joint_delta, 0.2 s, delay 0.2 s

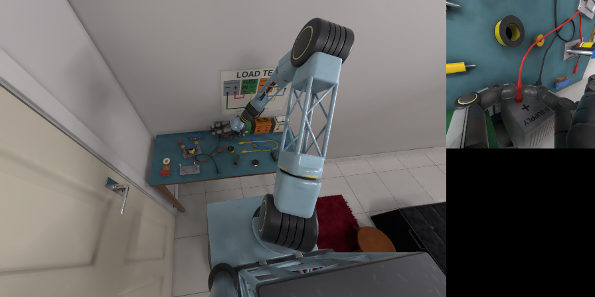R joints 23 48 18 111 37 33 -132, 661 68 837, 0 55 -84, 2 84 55, 7, tips 0 -18 157, 30 126 155, 0 12 160, -30 123 158. Torso joints 523. Camera 12 195 1667, 55 -8 -83, -15 -99 0

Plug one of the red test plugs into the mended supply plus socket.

R500500500500500500500505t500499500i500499501m500505499r500500500
